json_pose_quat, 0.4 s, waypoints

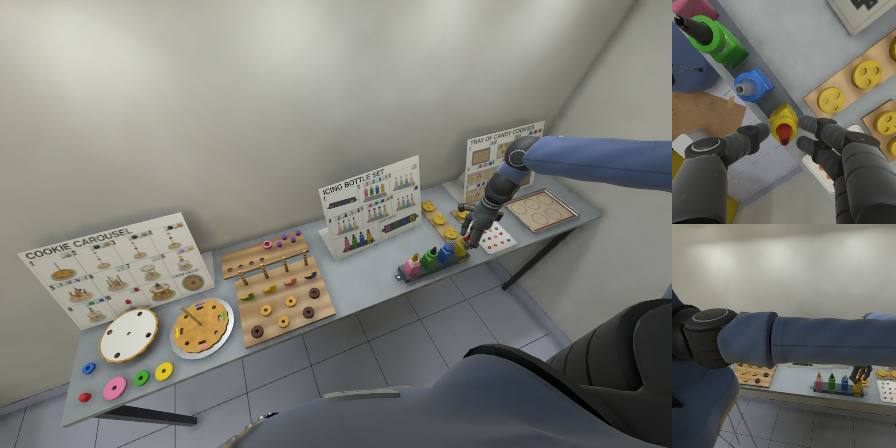R 558 -627 120, 0 0 -100, 82 -57 0, 35, tips 0 -30 177, 15 28 178, -15 28 178. Base. Head -15 50. Camera 138 -22 884, 61 -16 -77, -26 -97 0
{"arm": {"position": [0.558, -0.627, 0.120], "rotation": [0.001, -0.887, -0.461, 0.000], "gripper": 0.035, "thumb": [0.000, -0.030, 0.177], "index": [0.015, 0.028, 0.178], "middle": [-0.015, 0.028, 0.178]}, "base": [0.000, 0.000, 0.000], "head": [-0.260, 0.874]}

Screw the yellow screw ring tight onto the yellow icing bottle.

{"arm": {"position": [0.557, -0.628, 0.124], "rotation": [0.001, -0.650, -0.760, -0.001], "thumb": [0.000, -0.029, 0.177]}, "head": [-0.257, 0.874]}
